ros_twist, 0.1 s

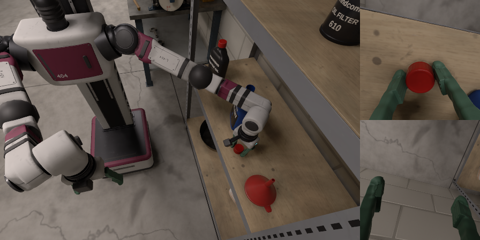R 524 66 826, 0 0 -100, 0 100 0, 100. L 439 571 655, 0 1 -100, -90 -44 0, 38. Camera 727 251 1373, -55 13 -82, 22 98 1

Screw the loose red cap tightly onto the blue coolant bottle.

right_twist: {linear: {x: 0.000, y: 0.000, z: 0.000}, angular: {x: 0.00, y: 0.00, z: 0.00}}
right_gripper: {position: 0.100}
left_twist: {linear: {x: -0.029, y: 0.027, z: 0.127}, angular: {x: -0.02, y: -0.01, z: 0.33}}
left_gripper: {position: 0.028}
